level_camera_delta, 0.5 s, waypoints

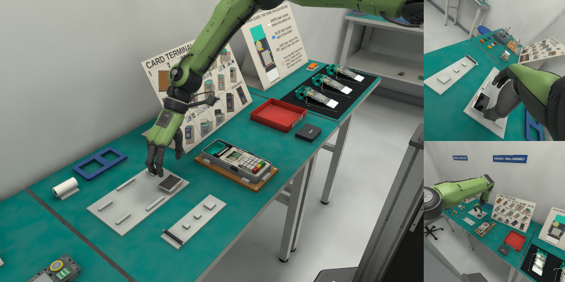R -111 541 678, -1 100 0, -55 0 -84, 66, tips 15 7 124, 24 87 126, 6 87 125, -10 40 67. Base. Camera 1443, 0 57 82, 100 0 0

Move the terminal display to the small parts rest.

R498531500500499499501t500500500i500500500m500500500r500500499 B500500500
